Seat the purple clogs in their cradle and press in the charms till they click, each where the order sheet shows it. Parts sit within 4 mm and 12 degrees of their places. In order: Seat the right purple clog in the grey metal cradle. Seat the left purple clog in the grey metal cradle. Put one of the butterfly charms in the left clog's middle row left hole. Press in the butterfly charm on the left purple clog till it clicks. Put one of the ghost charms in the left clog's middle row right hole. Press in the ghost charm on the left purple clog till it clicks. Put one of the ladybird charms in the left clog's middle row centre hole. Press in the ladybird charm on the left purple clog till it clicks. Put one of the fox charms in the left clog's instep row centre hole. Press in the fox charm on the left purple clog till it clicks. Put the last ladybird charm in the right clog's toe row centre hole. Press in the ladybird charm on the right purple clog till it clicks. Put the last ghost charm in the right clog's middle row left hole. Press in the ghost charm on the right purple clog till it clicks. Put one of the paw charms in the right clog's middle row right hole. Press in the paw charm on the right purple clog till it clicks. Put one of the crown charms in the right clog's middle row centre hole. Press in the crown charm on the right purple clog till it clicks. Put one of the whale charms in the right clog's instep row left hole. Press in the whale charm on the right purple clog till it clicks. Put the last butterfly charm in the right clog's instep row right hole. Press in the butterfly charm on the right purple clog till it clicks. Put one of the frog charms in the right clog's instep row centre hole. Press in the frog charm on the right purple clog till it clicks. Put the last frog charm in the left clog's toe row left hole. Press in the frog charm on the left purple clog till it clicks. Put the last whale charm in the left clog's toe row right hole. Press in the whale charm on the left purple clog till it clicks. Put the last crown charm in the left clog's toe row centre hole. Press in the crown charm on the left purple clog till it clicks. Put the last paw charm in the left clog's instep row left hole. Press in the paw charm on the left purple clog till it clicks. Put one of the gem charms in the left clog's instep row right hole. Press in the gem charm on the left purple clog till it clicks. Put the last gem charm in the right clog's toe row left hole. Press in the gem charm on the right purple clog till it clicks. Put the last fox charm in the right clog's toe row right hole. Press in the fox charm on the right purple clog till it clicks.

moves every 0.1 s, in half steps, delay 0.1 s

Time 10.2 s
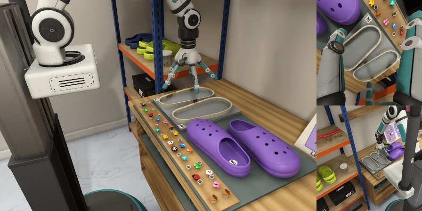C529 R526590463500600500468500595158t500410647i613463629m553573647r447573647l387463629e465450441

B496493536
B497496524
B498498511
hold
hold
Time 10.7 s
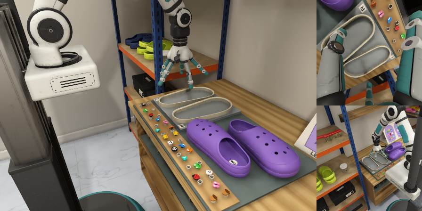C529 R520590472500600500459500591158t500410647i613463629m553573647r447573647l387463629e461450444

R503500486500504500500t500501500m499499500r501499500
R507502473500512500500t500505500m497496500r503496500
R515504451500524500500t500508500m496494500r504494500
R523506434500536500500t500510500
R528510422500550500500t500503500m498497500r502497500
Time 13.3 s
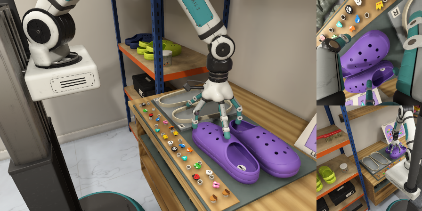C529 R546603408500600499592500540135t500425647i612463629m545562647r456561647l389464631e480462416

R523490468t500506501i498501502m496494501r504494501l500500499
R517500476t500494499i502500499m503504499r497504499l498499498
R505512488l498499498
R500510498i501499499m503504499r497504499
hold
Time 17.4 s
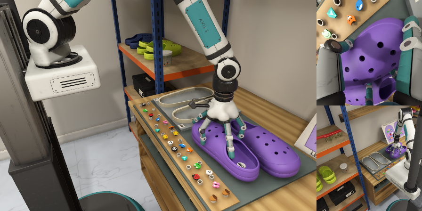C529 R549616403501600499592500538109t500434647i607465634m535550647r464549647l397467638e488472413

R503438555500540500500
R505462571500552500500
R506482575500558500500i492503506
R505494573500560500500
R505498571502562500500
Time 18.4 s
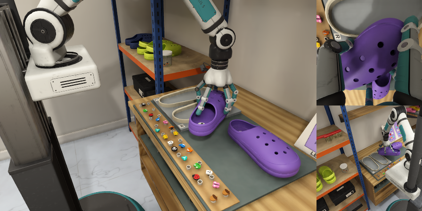C529 R552603437499600498583500444109t500434647i607465634m535551647r464549647l402468641e484466430

R506502577500558500500
R506504579500552500500
R504508579500542500500i494502505r510485498
R504512565500528500500
R502518538
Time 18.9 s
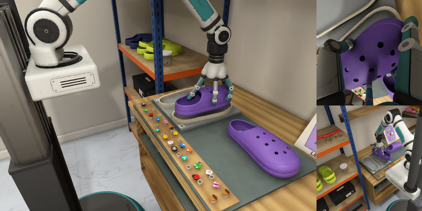C529 R554605459498600499546500411109t500434647i607465635m535551647r464549647l402468641e485470441

R500514516502504498500
Ri492503506m492483498
R498498498
hold
Ri494502505
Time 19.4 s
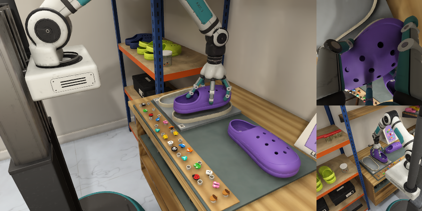C529 R555608464499600500540500408109t500434647i607465635m535551647r464549647l402468641e486473444

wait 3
Ri492503506
hold
hold
R498504496i494502505m493483498
R501510494
R501520494
R499526494
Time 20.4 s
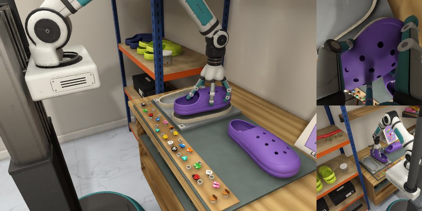C529 R555610464499600500540500408109t500434647i607465634m535550647r465549647l402468641e487473444

R498528496i492503506
R500522498502500498500
R498516498
R498510498t499520499i494502505
hold
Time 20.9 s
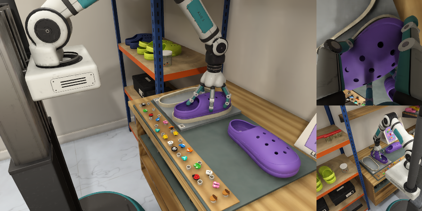C529 R555616463499600500540501408109t500434647i607465635m535550647r465549647l402468641e490477444

hold
Rt499515500i496502503m494487499r507489499
R498500498t500505500i499501501m498496500r502496500l499500500
Rt500499500i500500499m500501500r500501500
Ri500500501
Ri499500501m501500500r500501500
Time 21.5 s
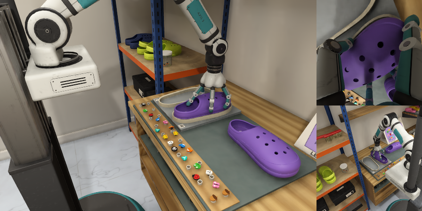C529 R555617463500600501540501408112t500432647i608464634m536552647r464550647l402468641e490478444

Rt500499500i503499498m501500500r499501500l501500501
Rt500497500i502500499m502502500r498502500
Rt500494500i500501500m505506500r494507500l496498497
Rt500493500i501500499m507509500r493509500l492497494
Rt500492500i502499498m508509500r493510500
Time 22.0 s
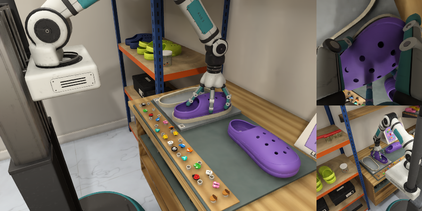C529 R555617463499600500540501408123t500427647i609464632m539556647r460555647l400467640e490478444

Rt500491500i503499497m507509500r493509500l493498495
Rt500494500l495498496
Rt500498500l496499496
Ri501500499l496499496
Rl495499496
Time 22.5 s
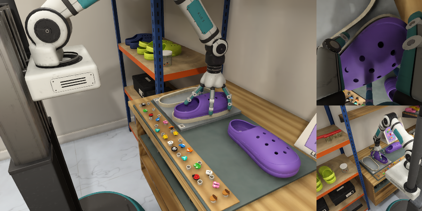C529 R555617463499600500540501408146t500418647i612463629m547566647r452565647l391465633e490478444

hold
R498496498
R498484498
R500466498
R505438488500498500500
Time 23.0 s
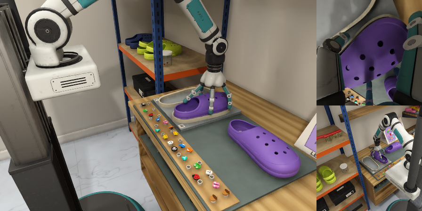C529 R555615463499600501540501408146t500418647i612463629m547566647r452565647l387464629e489477444

R511418471500492500500
R524426442500476500500
R534452419500458500500
R539478407500446500500
R542492406500440500500
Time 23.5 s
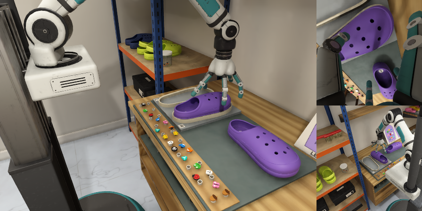C529 R561599450500600501560501420146t500418647i613463629m547566647r452565647l387464629e485469437

R540498408500436500500
R539500411500434500500
R537500413500432500500
R537500413500432498500
R537500413500432498500
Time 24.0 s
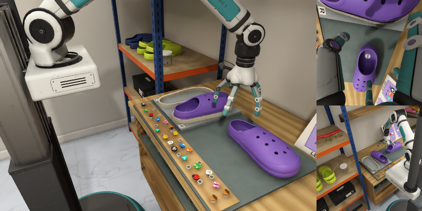C529 R572599425499600501595501469146t500418647i613463629m547566647r452565647l387464629e491474425

R539498411500434498500
R539500409500436498500
R540502408500442498500
R539504409500452500500
R537508417500464500500
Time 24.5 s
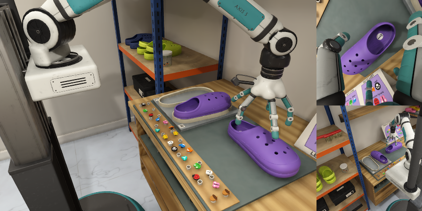C529 R583599401499600502596500527146t500418647i613463629m547566647r452565647l387464629e496484413

R524514444500480498500
R511518471
R503510490
R498502500498500500500
R498496502
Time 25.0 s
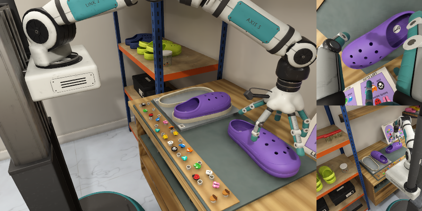C529 R589603390499600502592500539146t500418647i613463629m547566647r452565647l387464629e499495406

hold
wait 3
R498496504
hold
hold
hold
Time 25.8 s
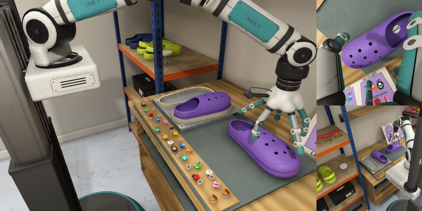C529 R589603390499600501592500539146t500418647i613463629m547566647r452565647l387464629e499495407

R496508500
R496520500
R498540502
R498554502
R498558502
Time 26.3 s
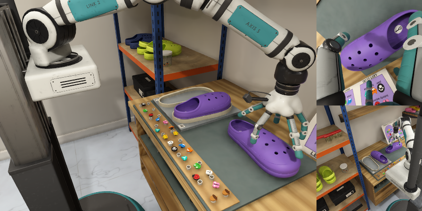C529 R589608390499600501592500539146t500418647i613463629m547566647r452565647l387464629e500498407

R498548500
R498534500
R496522500
hold
R498500502
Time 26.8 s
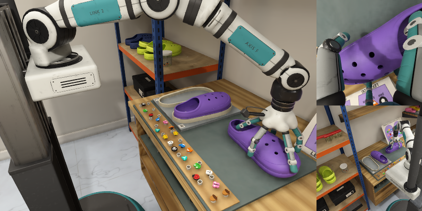C529 R588620390499600502592500539146t500418647i613463629m547566647r452565647l387464629e502506406

R498498502
hold
Rt500502500m500499500r501500500
Rt500505500m498496500r503497500
Rt500509500m496494500r505494500
Rt500510500m494492500r506492500
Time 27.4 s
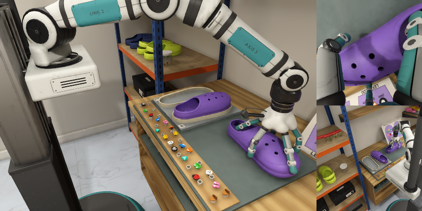C529 R588620390499600501592500539141t500422647i613463629m546564647r454564647l387464629e502506406

Rt500508500m494492500r506491500
Rt500506500m494491500r506491500
Rt500505500m494491500r506491500
Rt500505500m494491500r506491500
Rt500498500m500501500r500501500
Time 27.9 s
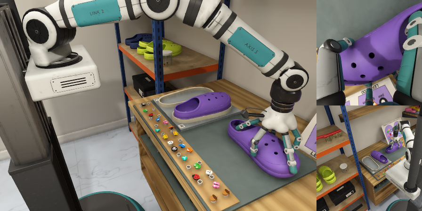C529 R589620390499600501592500539115t500433647i613463629m538552647r462552647l387464629e502506406

Rt500502501i498501502m498497500r502497500l502500501
Rt500511500i495502504m494493499r506492499l505501504
Rt500517500i494502505m491487499r509488499l506502505
R498496500i494502505l506502505
R498484500t500520498i494502505m489484498r510484498l506502505
R498464500i494502505l506502505
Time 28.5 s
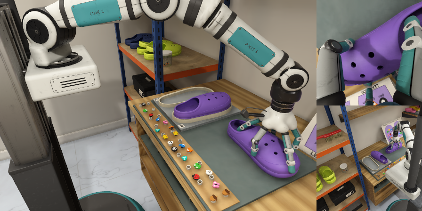C529 R588620390499600501592500539111t500433647i606466634m536550647r464551647l393465634e502506406

R496434504500496498500i494502504l506502505
R493410509500490500500i494502504m490484498
R485400531500484500500i493502504
R474408556500478500500i493502504
R462434581500472500500i493502504
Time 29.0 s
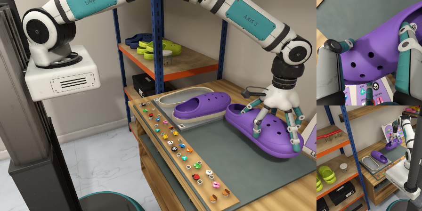C529 R587600395500600501588500547110t500434647i597469641m536550647r465550647l394466635e498492408

R456460594500468500500i494502503r508484498l506502505
R454476600500466502500
R454482598500464502500
R452486598500462500500
R454486598502462500500
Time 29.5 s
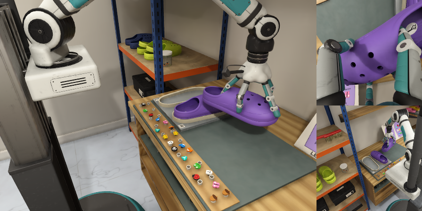C529 R575592420499600500569500572110t500434647i590471644m537550647r465550647l394466635e491475420

R454486596502462502500
R454488594500462502500
R456488594500460500500
R456486594502460500500i499500501m491484498r507483498
R454486594502460502500
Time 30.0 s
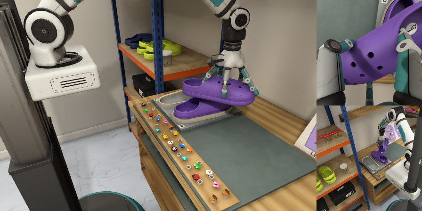C529 R563589446499600500538500593110t500434647i590471644m537550647r465550647l394466635e483466432

R454486594500460500500
R456486594500460500500
R456488594500462502500
R456488594502462502500
R454488596502464500500
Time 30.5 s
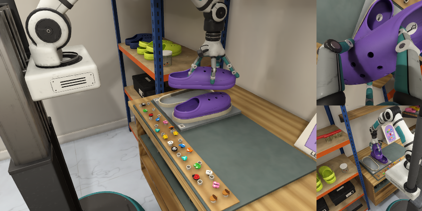C529 R552586473499600499501501600110t500434647i591470645m537549647r465550647l394466635e477462444

R454490596502466500500
R454500596500466500500r506483498
R459530584500468502500
R467564569500472502500
R480584540502478500500
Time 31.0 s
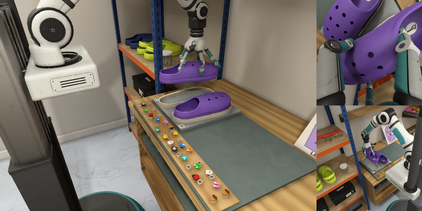C529 R539592500498600498467501595110t500434647i591470645m537549647r465550647l394466635e473465458

R490586515502484500500
R496566500502492500500
R498540496
R498516496r505482498
R498502498500500500500
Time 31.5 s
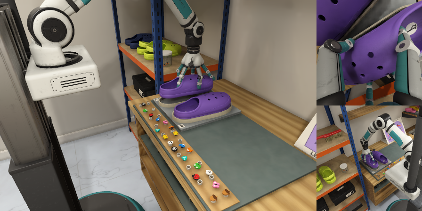C529 R538608502498600499460500592110t500434647i591470645m537549647r464550647l394466635e478473463

hold
hold
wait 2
R501498494
R501498492m492484498
hold
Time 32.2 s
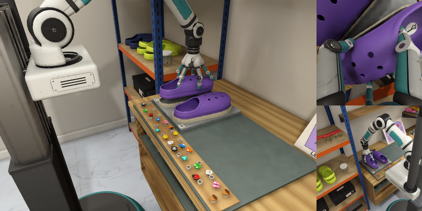C529 R538608502498600499460500592110t500433647i591470645m537549646r464550647l394466635e478473463

hold
R498496498
hold
R498500498
R498506500
R498516502500500498500
R498524502502500496500
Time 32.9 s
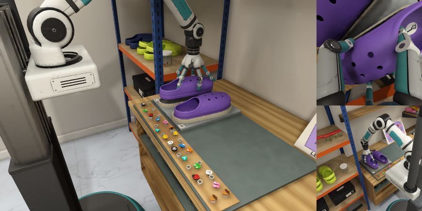C529 R538609502499600499460500592110t500433647i591470645m537549646r464550647l394466635e478474463

R498526500502500496500t501519499r504482499
R498524498
R498520498
R498514498
R498506498
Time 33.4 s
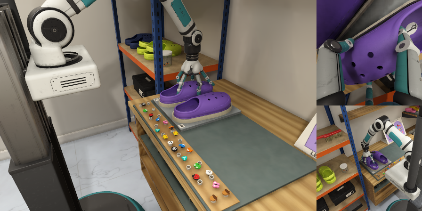C529 R538616502501600500460500592110t500433647i591471645m537549646r464550647l394465635e480477464

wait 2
R498500498t500510500i499500500m496492500r502491499l502501502
Rt500501500i500500501m500500501r501500500l499500500
Rt500499500i501500500m500501500r500501500
Ri499500500m500501500r499500500
Rt500499500i501500499m501500500r499500500l501500501
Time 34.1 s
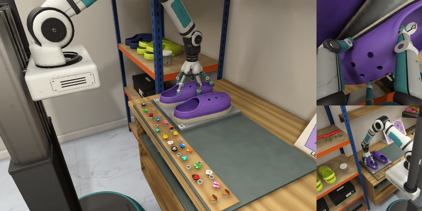C529 R538617502501600500460500592114t500431647i592470644m537551647r464551647l393465634e481478465

Ri499500500m501501500r499500500l502501502
Rt500496500i501500500m504504500r496504500
Rt500494500i510497494m505508500r494508500l498500498
Rt500497500i513496492m504506500r495507500l498500499
Rt500501500i515495489r498503500l497499498
Ri512496491l491497492
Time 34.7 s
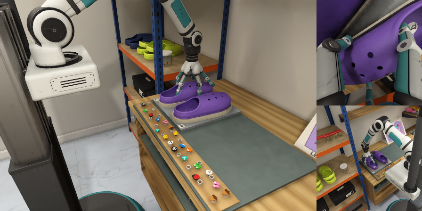C529 R538617502501600500460500592128t500426647i599468640m542557647r458558647l392465634e480478465

Ri509497493r500500499l495498495
R500490496l497499497
R500476496i502499498
R498454498
R498430498
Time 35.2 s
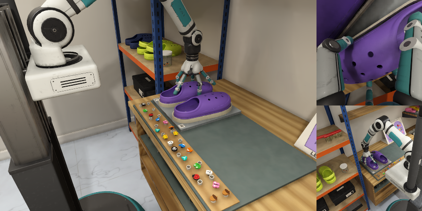C529 R538615502501600500460500592127t500428647i612464630m542557647r458558646l388464630e480477464

R498428498
R500444498
R500468498
R500486498
hold
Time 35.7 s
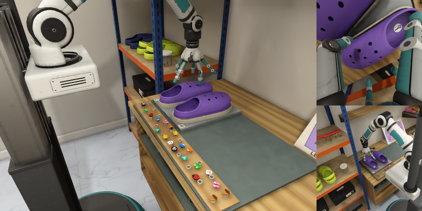C529 R538600502501600500460500592127t500428647i612463630m542557647r458558646l389464631e475468461

hold
R499488488t500502500m499499500r501498500
R498480476t500506500m497496500r503495500
R497484451500502498500t500509500m495494500r505492500
R497492429500504500500t500510500m494492500r507491500
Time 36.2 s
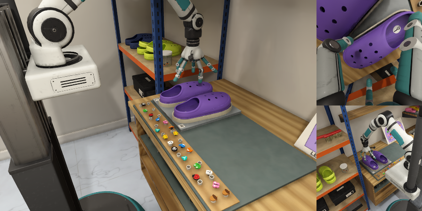C529 R538598500501600500460500592124t500430647i612463630m542556647r459556646l389464631e474466459

R500498420500506500500t500508500m493491500r507491500
R500502420500506500500t500505500m493491500r507491500
R498504419500506500500t500505500m493491500r507491500
R498504419500506500500t500505500m493491500r507490500
R498504419500506500500t500507500m493490500r507490500
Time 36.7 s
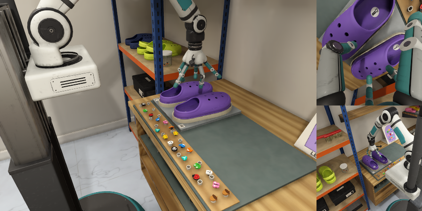C529 R538598480501600500465500594094t500442647i612463630m532544647r469543646l389464631e474461450

R498506419500506500500t500509500m493490500r507491500
R500504420500508500500t500510500m493490500r507491500
R500504420498508502500t500511500m493490500r507491500
R498506419498508502500t500511500m493490500r507491500
R498506419500508500500t500511500m493490500r507490500
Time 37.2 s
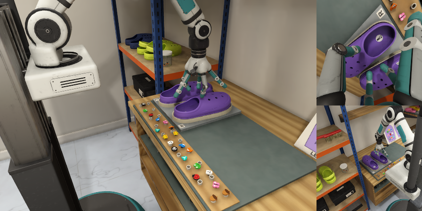C529 R538600459501600500471500596062t500455647i612463630m522530647r479529646l389464631e475459440

R498504419500508500500t500511500m493491500r506491500
R498504419500508500500t500511500m496495500r503496500
R500504422498510500500t500511500m497496499r502496500
R498504421498510500500t500501499r501498499
R498506421500508500500t500505497i499500501m495494497r505493497l501500500
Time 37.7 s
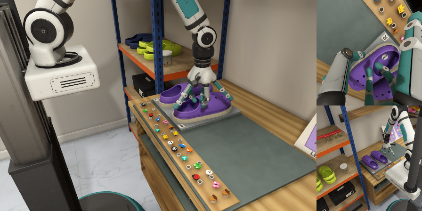C529 R538602437500600500479500598033t500473647i612463630m514519647r486519647l389464631e476458430

R498506419500508500500t500503500i501500499m500499500r501499500l499500498
R498504419498510500500t500503501
R500504422498510500500t500502501
R500504422500508500500t500502499i501500499m498498499r501498499l496499496
R498506421500508500500t500508496i499500501m495494496r505493496l499499499
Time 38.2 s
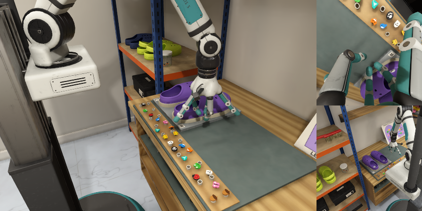C529 R538603416500600500487500599027t500477646i611464631m513517646r488517646l391465633e477459419

R496506421500508500500t500501500i503499497m500501500r499501500l496498496
R498504421498508500500t500499502i503499497l496499496
R500504422498508500500
R498504421500506500500l496499496
R498504421500506500500l498499498
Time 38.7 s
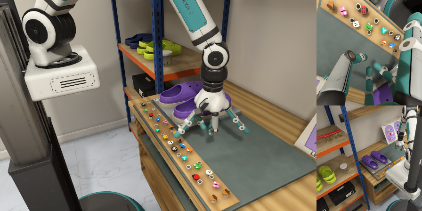C529 R538605394500600500495500600025t500479646i611464631m512516646r488517646l391465633e478461408

R498504421498506500500
R498506423498506500500
R498508423500506500500
R498514423500504500500l496499496
R497524427498504500500
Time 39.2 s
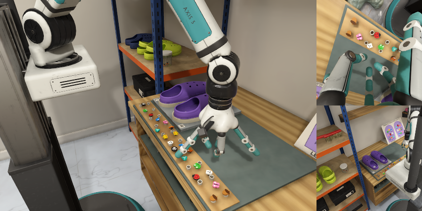C529 R538607373500600501500499600027t500479647i611464631m512517646r487517646l392465633e479466397

R498538439l497499498
R496550455
R496548478l496499496
R497536494l497499497
R498516502
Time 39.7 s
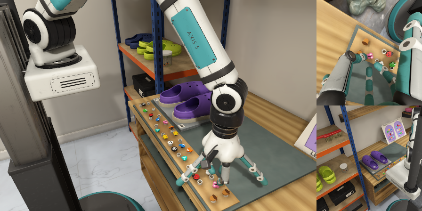C529 R538618358499600500502500600027t500479647i611464631m512517646r487517646l390464631e482475388

hold
hold
R498498502
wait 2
R498498502
R498498504
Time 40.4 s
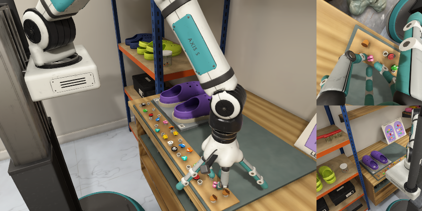C529 R538621359500600500502500600027t500479647i611464631m512517646r487517646l388464629e483477388

hold
hold
hold
R494506501
R492516503
R492522501
